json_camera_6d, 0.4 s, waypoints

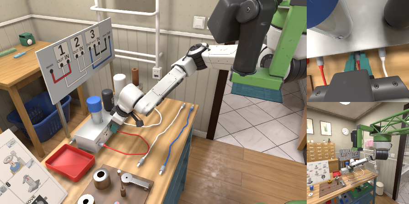R -174 120 977, -40 65 65, 35 -54 76, 14. Base. Camera 712, 0 -81 -58
{"arm": {"position": [-0.174, 0.120, 0.977], "rotation": [-0.847, -0.532, 0.011, 0.352, -0.545, 0.761], "gripper": 0.014}, "base": [0.000, 0.000, 0.000]}

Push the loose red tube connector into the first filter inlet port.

{"arm": {"position": [-0.174, 0.120, 0.976], "rotation": [-0.848, -0.531, 0.007, 0.348, -0.545, 0.763], "gripper": 0.038}, "base": [0.000, 0.000, 0.000]}
